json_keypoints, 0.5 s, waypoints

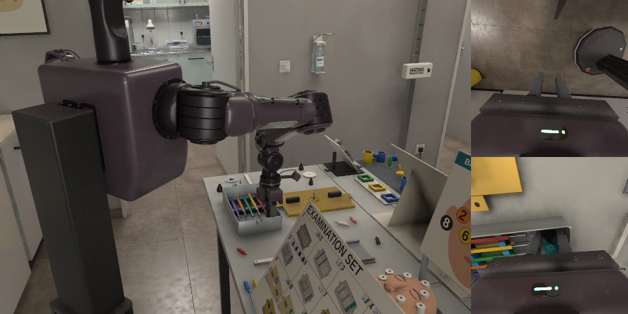R 489 -145 31, -6 -5 -100, -67 -73 8, 29. L 458 346 163, 0 1 -100, -70 -71 -1, 24. Base. Camera -484 -684 709, 76 53 -38, 56 -83 -3
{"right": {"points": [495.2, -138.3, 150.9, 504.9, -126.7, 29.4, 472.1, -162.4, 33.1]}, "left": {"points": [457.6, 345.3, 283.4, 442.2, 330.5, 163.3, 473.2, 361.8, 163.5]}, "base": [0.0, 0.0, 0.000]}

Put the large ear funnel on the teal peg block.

{"right": {"points": [493.0, -139.7, 155.8, 507.7, -122.5, 33.7, 464.7, -169.3, 38.6]}, "left": {"points": [459.1, 345.8, 283.4, 442.4, 330.3, 163.6, 473.6, 361.4, 163.3]}, "base": [-0.6, 0.5, 0.001]}
